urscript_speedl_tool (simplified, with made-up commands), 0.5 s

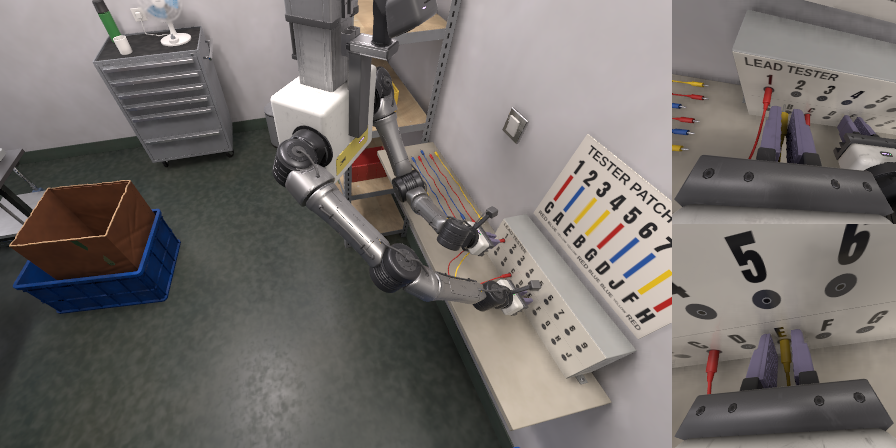R 564 937 455, 86 47 18, 21 0 -98, 19. L 472 828 599, 86 47 19, 21 0 -98, 11. Base. Camera 1004, -2 77 64, 100 3 0

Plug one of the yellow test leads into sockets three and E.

right: speedl(in_tool([0.008, -0.003, -0.018, 0.01, 0.01, 0.00]), a=5)
right: rq_move(199)
left: speedl(in_tool([0.000, 0.000, 0.000, 0.00, 0.00, 0.00]), a=5)
left: rq_move(255)
set_base([0.000, 0.000, 0.000])
